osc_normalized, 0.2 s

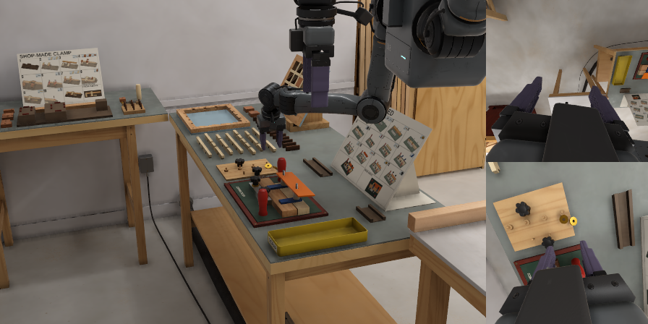R 366 -565 125, -2 -25 -97, -98 -17 6, 50. L 371 466 593, 0 0 -100, 0 -100 0, 94. Base. Camera 540 1539 883, -3 -93 -36, -100 4 -2

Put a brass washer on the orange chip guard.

[0.042, -0.205, -0.094, -0.111, 0.012, -0.014, -0.07, 0.000, 0.000, 0.000, 0.000, 0.000, 0.000, -1.00, 0.000, 0.000, 0.000]
